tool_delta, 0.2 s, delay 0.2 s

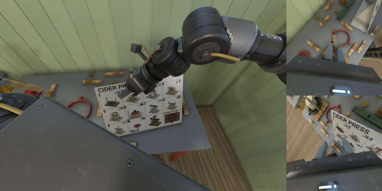R -62 351 262, -63 77 9, 46 28 84, 46. L -559 370 323, 49 79 38, 51 9 -85, 11. Base. Camera 683, 0 82 57, 100 0 0

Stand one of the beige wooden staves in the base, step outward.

R500500500 L402468454516466447489 B500500500
